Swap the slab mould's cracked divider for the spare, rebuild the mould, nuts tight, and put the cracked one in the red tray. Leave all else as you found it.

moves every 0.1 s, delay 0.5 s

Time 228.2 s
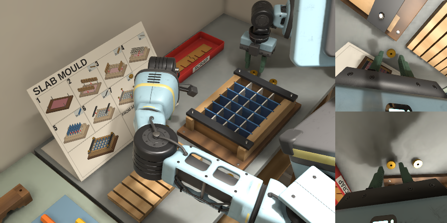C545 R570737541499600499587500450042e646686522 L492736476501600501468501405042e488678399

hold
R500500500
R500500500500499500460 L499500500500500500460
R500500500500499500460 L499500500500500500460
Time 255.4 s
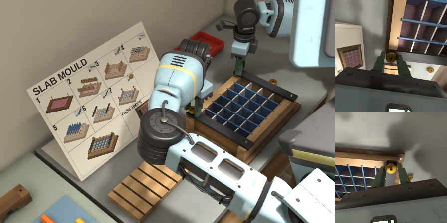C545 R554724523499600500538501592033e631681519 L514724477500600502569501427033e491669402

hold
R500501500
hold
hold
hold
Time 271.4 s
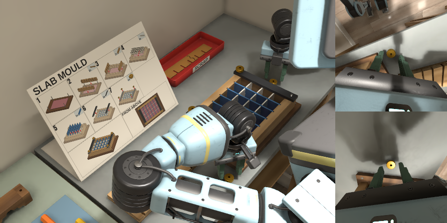C545 R585738528499600499594501466042e663690522 L537738427500600501403501475042e479674375

hold
R500500500500500500460 L499500500500500500460
R500500500500500500460 L499500500500500500460
R500500500500500500460 L500500500500500500465
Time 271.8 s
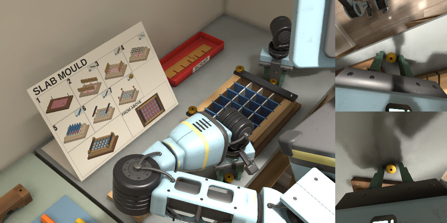C545 R585744527499600499594500466042e663691522 L537743428501600501403501476042e479677376

hold
L500499500
R500497500 L500497500
R500493500 L500493500
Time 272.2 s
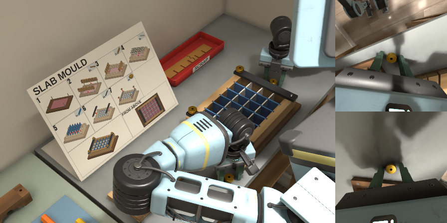C545 R585743527499600499594501466042e663691522 L537743428501600501403501476041e479677376

R500483500 L500486500
R500473500 L500480500
R500460500 L500471500
R501454499500497500500 L500463501500499500500e503477496
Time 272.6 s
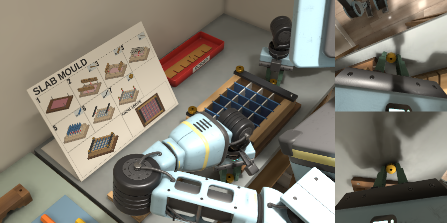C545 R585743527499600499594501466026e663691522 L537743428501600501403501476026e479677376

R502461492500486500500 L501461502500494500500
R503475485500474500500 L504465505500488500500
R504489482500468500500 L507478508499480500500
R505497482500466500500e505497500 L508491511499474500500
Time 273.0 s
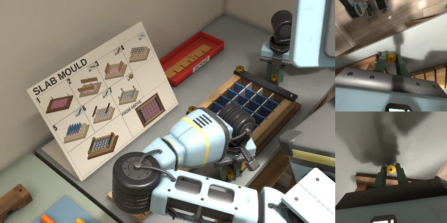C545 R585737528499600499594501466026e663689522 L537738428501600501403501476026e479674375

R505500481499465500500e505498500 L509498512499472500500e506491515
R505499480499465500500e504500500 L510500512500472500500e508489516
R504499480500465500500e504502500 L510500512500471500500
R504501481500465500500e503502500 L509501511500471500500
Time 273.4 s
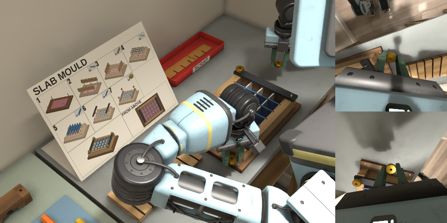C545 R586721524499600500599501486026e662682522 L538722428501600502405501468026e481665375

R504500481500465500500e502501500 L509500511500471500500
R505500480499465500500e503501500 L509499512500472500500
R505500480499465500500e502501500 L510500512500472500500
R504499481500466500500e499501500 L510500511500471500500
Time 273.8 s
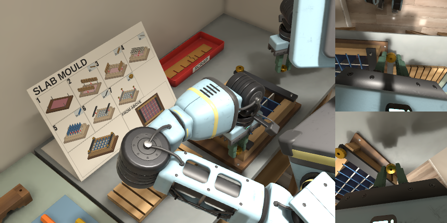C545 R588720516499600499593501537026e664682522 L542720433501600501426501433026e484660381

R504500481500465500500e498501500 L509500511500471500500
R504500480500465500500e498500500 L509499511500472500500
R504500481499466500500 L508499511500474500500
R504500482499469500500 L507500510500476500500
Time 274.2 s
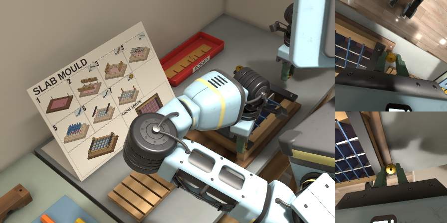C545 R590720507499600499562501579026e665682522 L546720438501600501460501408026e487657387

R504501486500476500500 L506501507500482500500
R502501491500484500500 L504502504500488500500
R501501496500492500500 L502501502500494500500
hold
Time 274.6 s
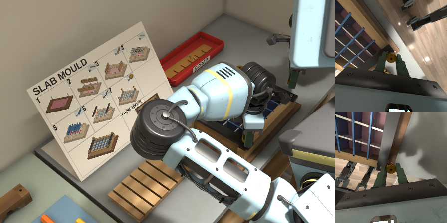C545 R592720499499600500514500599026e664683522 L550720443500600501502501400026e491653393

L500500500
R500500500500500500500
hold
hold
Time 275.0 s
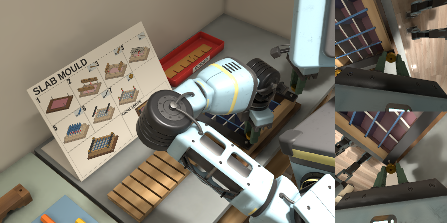C545 R594720493499600499477500597026e664684522 L553720446500600501530501405026e494652397

hold
R495502498 L495502498
R491504497 L490504496
R492505497 L492505497
R497505499 L497505499
R500506500 L501505500
R501506501 L501505500
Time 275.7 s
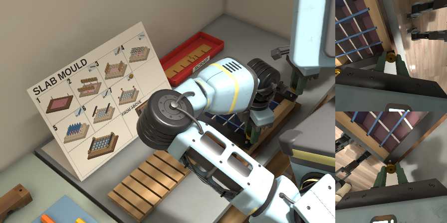C545 R594720493499600499475500597026e663684522 L553720446500600501531501405026e494652397

hold
L500501500
R500502500
hold
